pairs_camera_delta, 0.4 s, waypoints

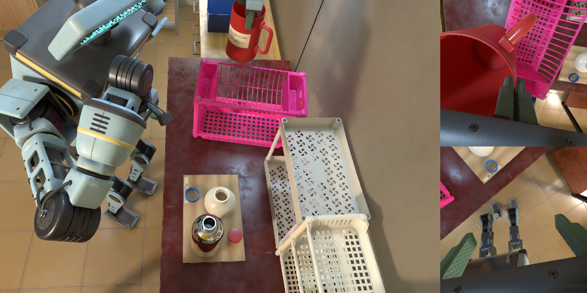R -199 -36 854, -9 52 85, -38 77 -51, 110. L 92 -399 1081, -10 51 86, -3 86 -51, 4. Base. Camera 1211, 9 -52 -85

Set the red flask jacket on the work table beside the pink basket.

R: position x=+0 y=+0 z=+0 | L: position x=-67 y=+106 z=-87 rotation rx=+1.9 ry=-8.9 rz=-15.8 grip=-3 | base forward=+0 left=+0 turn_left=+0.0
